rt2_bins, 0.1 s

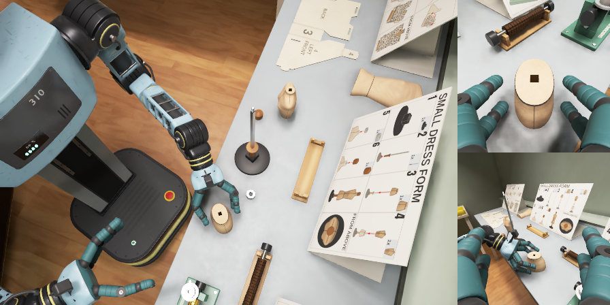R 425 -93 267, 39 91 -12, 91 -40 -13, 112, tips 19 -66 131, 19 66 131, -19 66 131, -19 -66 131. L 473 104 41, 67 -46 -58, -57 -82 0, 70, tips 19 42 131, 19 -44 131, -19 -41 131, -19 43 131. Base. Camera 660 -32 961, -27 29 -92, 82 57 -6

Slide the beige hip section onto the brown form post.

0 128 128 128 128 128 128 0 128 128 128 128 128 128 128 128 128 128 128 128 129 127 127 128 128 128 115 128 127 128 128 129 128 128 129 128 128 127 128 128 128 128
